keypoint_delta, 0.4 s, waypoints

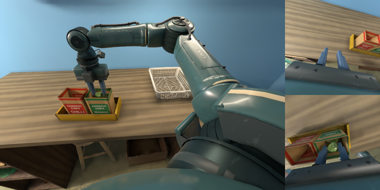R -191 288 363, 0 100 0, 100 0 1, 34. L -522 234 192, -2 69 72, 100 0 4, 30. Base. Head -41 40. Camera 411, 0 64 77, 100 0 0

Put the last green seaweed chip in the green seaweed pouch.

R500564500504500501495500501 L500500500500500500500500500 B500500500 E501500
